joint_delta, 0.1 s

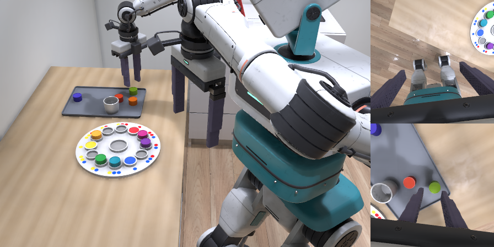R joints 48 121 -74 99 -71 67 -133, 199 -639 68, 0 1 -100, -94 -34 0, 41. L joints 121 8 -80 98 -57 99 -85, 304 -30 302, 0 0 -100, 0 -100 0, 128. Torso joints 314. Base. Camera 660 530 790, -41 -69 -59, -87 50 2

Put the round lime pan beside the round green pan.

R504495490486494497491500 L500500500499500501500500 B500500500
